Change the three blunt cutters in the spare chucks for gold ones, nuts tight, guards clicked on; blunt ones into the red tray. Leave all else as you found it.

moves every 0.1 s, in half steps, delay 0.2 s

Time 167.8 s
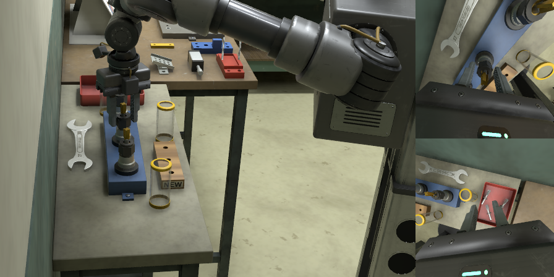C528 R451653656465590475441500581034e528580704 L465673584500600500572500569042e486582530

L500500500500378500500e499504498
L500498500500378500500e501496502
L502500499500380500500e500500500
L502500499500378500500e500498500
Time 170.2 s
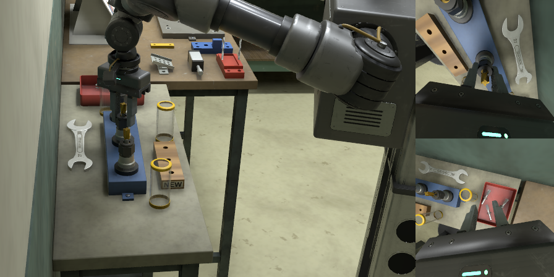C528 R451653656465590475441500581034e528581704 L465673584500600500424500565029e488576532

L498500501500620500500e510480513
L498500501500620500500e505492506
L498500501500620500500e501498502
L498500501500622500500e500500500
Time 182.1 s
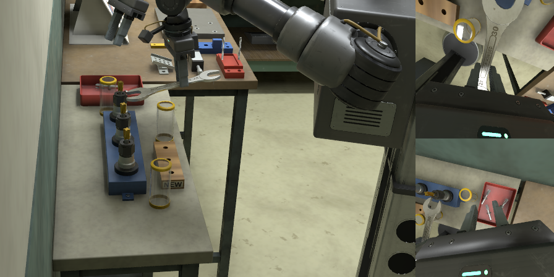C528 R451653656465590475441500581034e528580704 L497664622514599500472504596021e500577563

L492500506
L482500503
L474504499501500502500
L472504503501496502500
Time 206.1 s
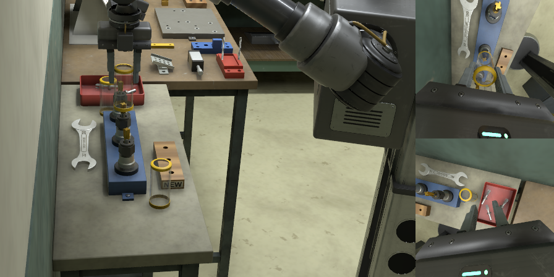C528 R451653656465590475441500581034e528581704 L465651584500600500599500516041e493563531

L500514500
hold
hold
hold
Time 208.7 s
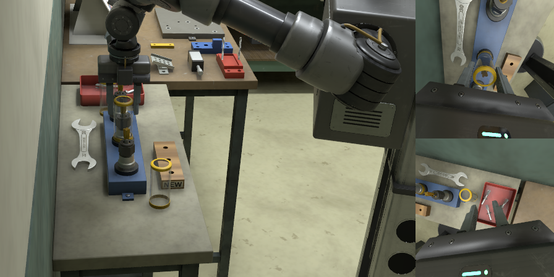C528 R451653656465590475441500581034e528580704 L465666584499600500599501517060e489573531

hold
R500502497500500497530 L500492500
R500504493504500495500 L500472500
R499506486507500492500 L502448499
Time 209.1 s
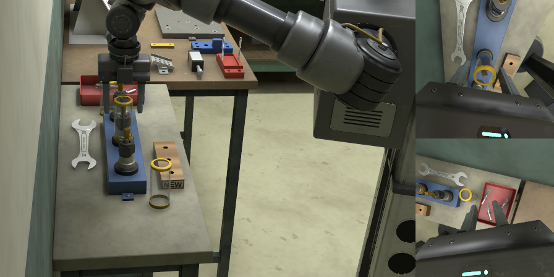C528 R451653656465590475441500581034e528580703 L465666584500600500599500517062e489572531

R500510480507500490500 L504428492
R500514473510500487500 L513432473
R501518467511500484500 L528466444
R500520463514500482500 L541498417e501480414
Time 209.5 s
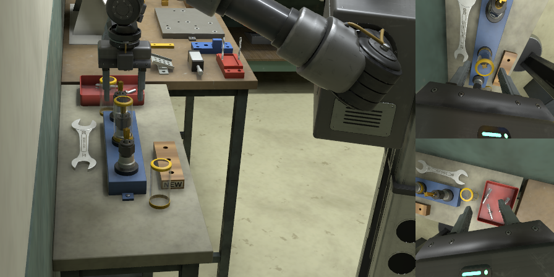C528 R451655653471594479441500581064e523579696 L466654583499600500599501517062e492564528

R499520461514500482500 L544518408
R499520461514500482500 L544526408
R499520466515500479500 L546528411
R500518470513500480500 L547528413499500498500
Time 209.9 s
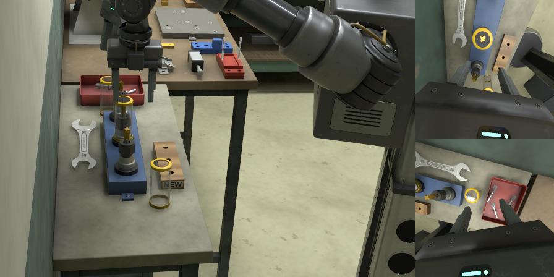C528 R450659645484598488441500581064e514579681 L474654566499600500599501517062e492562509

R501516474513500483500 L546528411
R500518480510500487500 L543528413
R500518483507500492500 L537526425e514512432
R500518487505500496500 L528528444
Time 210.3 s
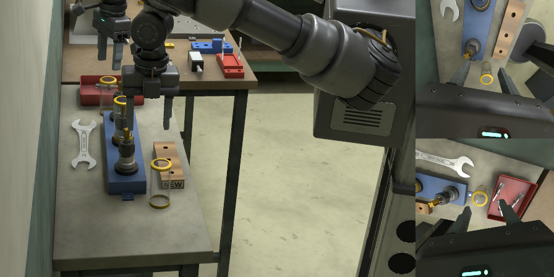C528 R450663639497600497441500581064e508581664 L484660548499600500599501517062e494565490

R501518494 L519528469
R500514500 L509522486
R498508501 L502512496
hold
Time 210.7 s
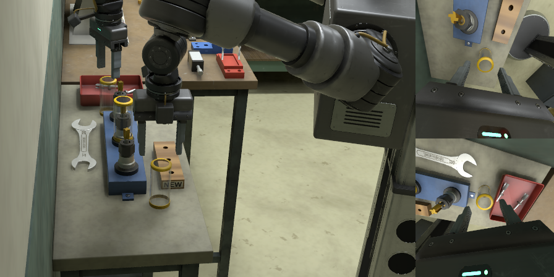C528 R450667637500600500441500581064e506583660 L489667537500600500599500517062e495569483

hold
hold
R500514500 L500512500
R500528500499500498500 L500528500
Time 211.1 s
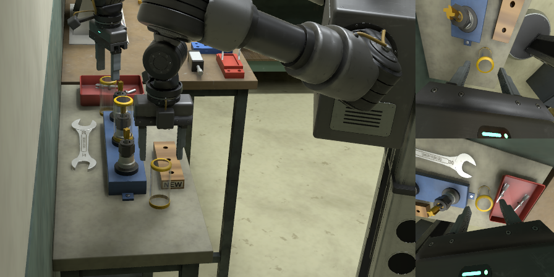C528 R450667637500600500441500581064e506583660 L489667537500600500599500517062e495569483

R500540500 L500540500
R499542498e497520502 L498542501
R500542500 L500540500
R501530502 L501532502
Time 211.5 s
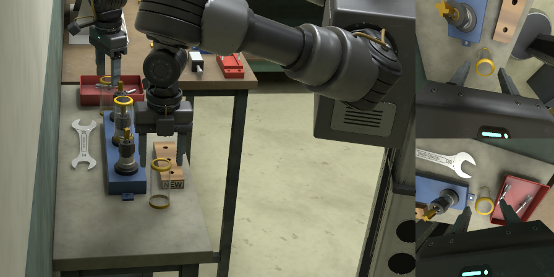C528 R450673637500600500441501581064e505588660 L489673537500600500599500517062e492575484

R501516502 L501518502
R500506500
hold
hold
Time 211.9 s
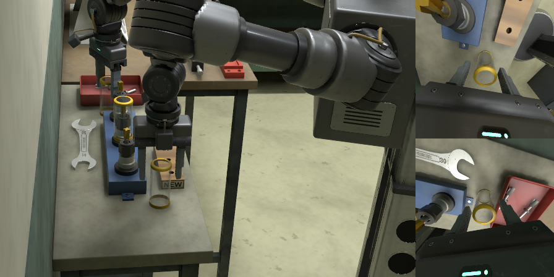C528 R450679637500600500441501581064e505590660 L489679537500600500599500517062e491578485

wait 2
R501498502500500500460 L502500499500500500460
R501498502500500500460 L502500499500500500460
R500500500500500500460 L500498500500500500460
R502500499500500500460 L500498500500500500460
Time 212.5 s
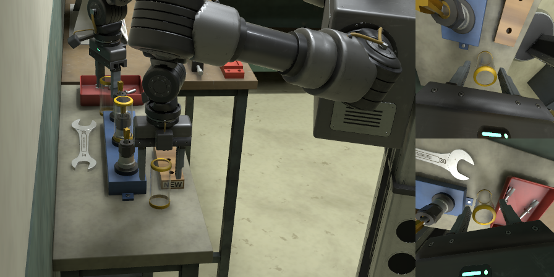C528 R450679637500600500441500581062e505590660 L489679537500600500599500516062e491578485

R502500499500500500460 L500500500500500500460
R500500500500500500490
R500490500500500500490 L500488500
R500470500500500500490 L500470500
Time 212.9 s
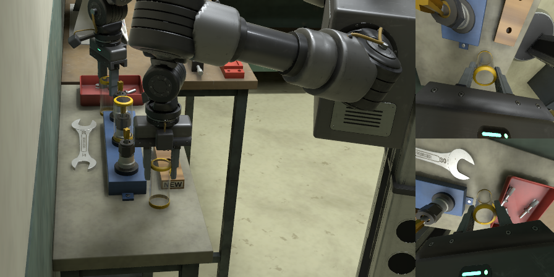C528 R450679637500600500441500581042e505590660 L489679537500600500599500517041e491578485

R504442492 L495442506e518454497
R510418480 L485418516e524438505
R517404465 L475406526e525434514
R523404453e520424473 L463406535e521440525
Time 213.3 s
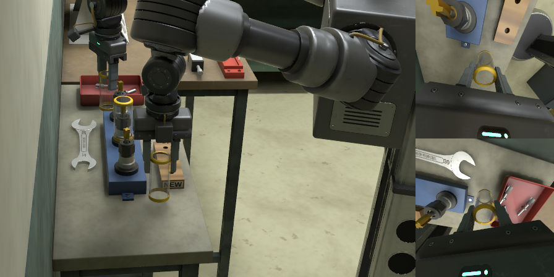C528 R450671636500600500441500581042e506583660 L488670538500600500599500517041e494570485

R524406445e522420466 L455406541e518444534
R526408444e526422461 L454406542e517446540
R526408444500500500500e528430457 L454406542e521448545
R527408443e531432452 L455408543e520452550
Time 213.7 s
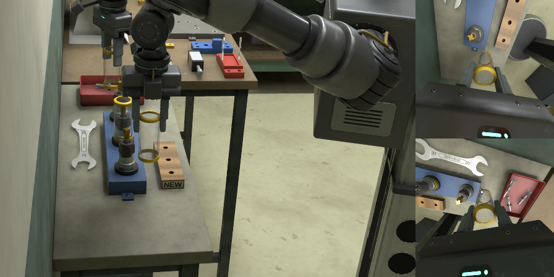C528 R455650625500600500441500581042e511567653 L480650545500600500599500517041e498557491

R523438451e524452462 L461440539e510472547
R516498468e504490485 L475500523e491502532
R505542484e490518503 L486542511
R496548495 L489548506
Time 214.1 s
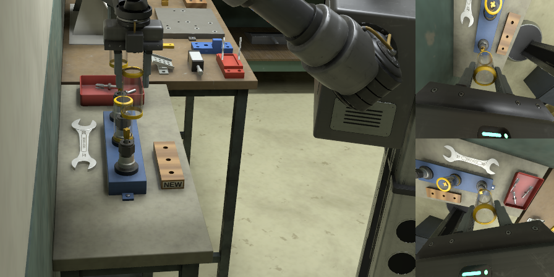C528 R461635615499600500441500581042e515558646 L472635553500600500599500516041e500552500

R497532500 L496532501
L503512500
R506500498
R504498499
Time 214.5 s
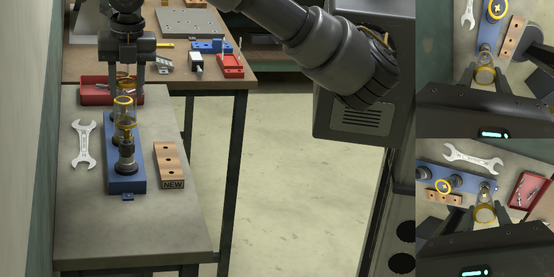C528 R460643613500600500441500581042e513561647 L470643554500600500599500517041e497555501

hold
R498510501 L497510500
R498526501 L499526498
R500540500 L502540499
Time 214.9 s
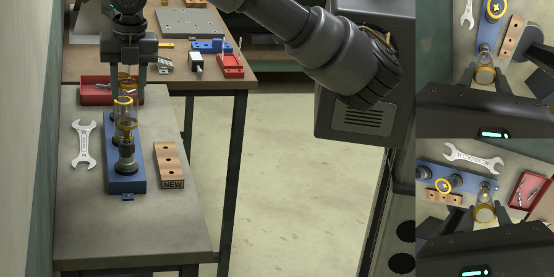C528 R461643613500600500441500581042e513562648 L470643554500600500599500516041e497556501

R500546500 L502546499
R500544500 L502544499
R501534502 L500534500
R501520502 L500520500
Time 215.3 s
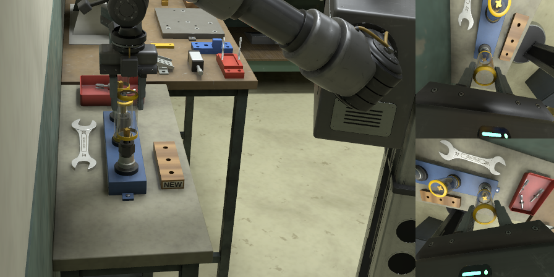C528 R461652613500600500441500581042e510567649 L470652554500600500599500516041e494561501

R501508502
hold
hold
hold
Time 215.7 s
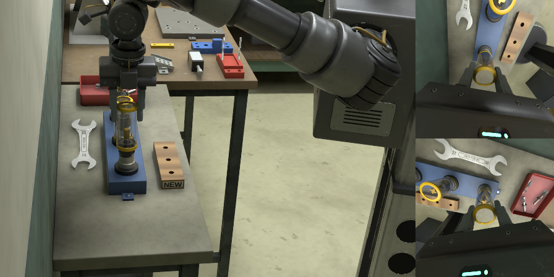C528 R460656614500600500441500581042e510569650 L470656554500600500599500517041e493563501

R500518500 L500516500
R500534500 L500534500
R500546500 L500546500
R500546500 L498546501
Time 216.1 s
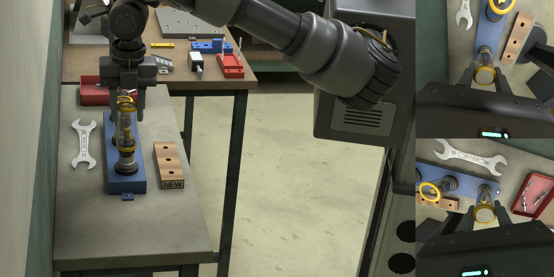C528 R461658614500600500441500581042e509572650 L470658554500600500599500517041e492565501

R500538500 L500538500
R500526500 L503528500
R502520499 L503522500
R502524499 L502522499
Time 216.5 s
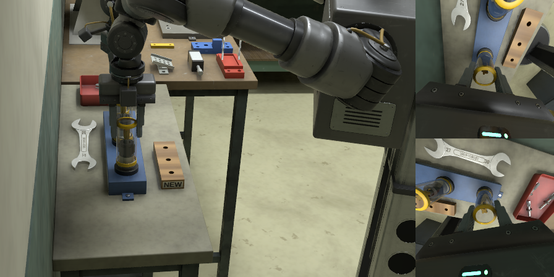C528 R460667614500600500441500581042e507577651 L470667554500600500599500517041e489571502

R500526500 L500524500
L500520500
R500516500e500500497 L500514500
R500508500 L500506500e502496499
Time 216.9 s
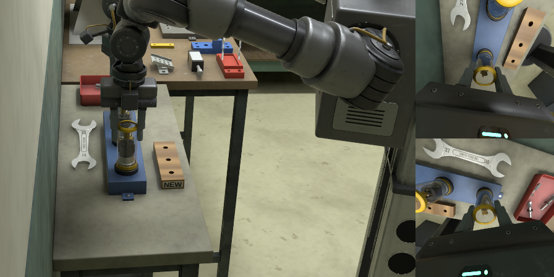C528 R461667613499600500441499581042e507577651 L470667554499600500599501517041e489571502

R500502500 L500500500e504490499
R500496500 L500494500
R500494500 L502492499
hold
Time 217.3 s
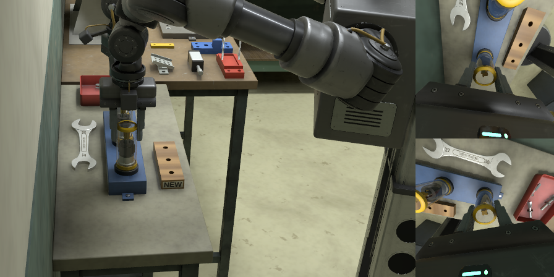C528 R461667613499600500441500581042e507576650 L470667554499600500599501517041e490570502

hold
R500494500502500499520 L502492499502500499521
hold
hold
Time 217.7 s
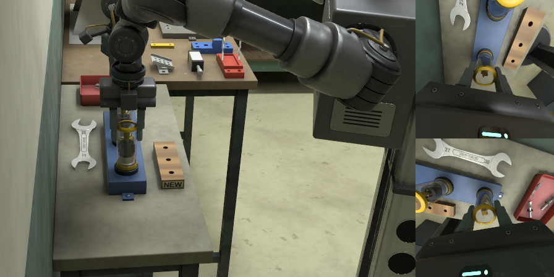C528 R460667613499600500441500581043e507576650 L470667554499600500599500517041e490570502

R503498500499500498500
hold
L500502503499500498500
R500490500 L500490503
